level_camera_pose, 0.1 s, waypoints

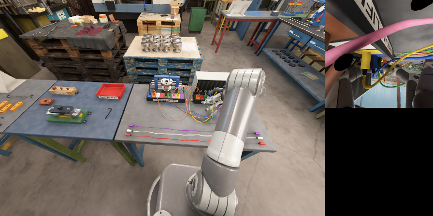R 350 609 621, -76 53 38, -44 2 -90, 16, tips 0 -21 158, 30 123 159, 0 19 160, -30 119 162. Base. Camera 676, 0 77 63, 100 0 0
R587652405424553538456502410016t500500500i500500500m500500500r500500500 B500500500

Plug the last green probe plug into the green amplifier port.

R589644404424554537457502410017i500502498m500501500r500506495
